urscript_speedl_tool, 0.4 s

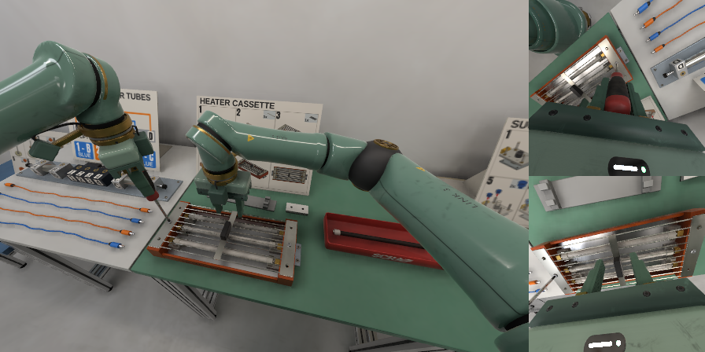R -88 369 272, -1 100 1, 98 1 -18, 46. L -261 279 272, -1 100 0, -53 0 85, 29. Base. Head -8 43. Camera 471, 0 68 73, 100 0 0

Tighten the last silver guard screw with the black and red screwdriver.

speedl(in_tool([0.000, 0.000, 0.000, 0.00, 0.00, 0.00]), a=5) # right
rq_move(149) # right
speedl(in_tool([0.002, -0.001, -0.025, 0.00, 0.01, -1.01]), a=5) # left
rq_move(255) # left
set_base([0.000, 0.000, 0.000])
set_head([0.00, 0.00])
